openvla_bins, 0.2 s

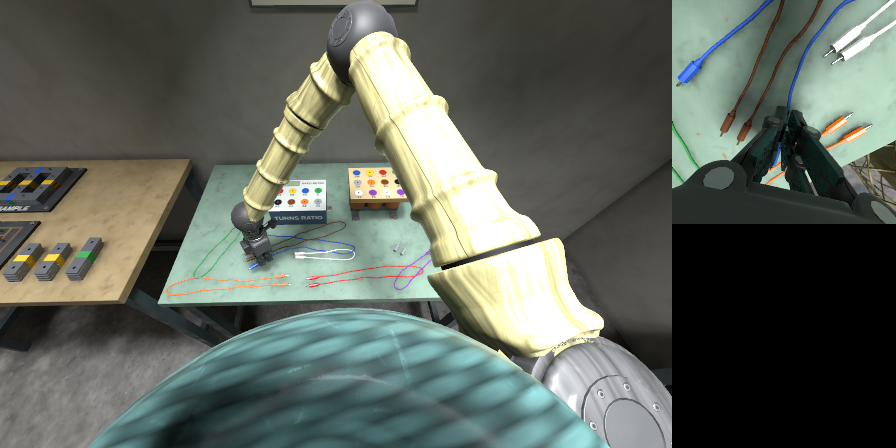R -251 120 867, -3 61 79, 61 64 -47, 5. Base. Head -16 53. Camera 809, 0 -60 -80

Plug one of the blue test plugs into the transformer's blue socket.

152 98 117 132 109 103 1 128 128 128 128 128
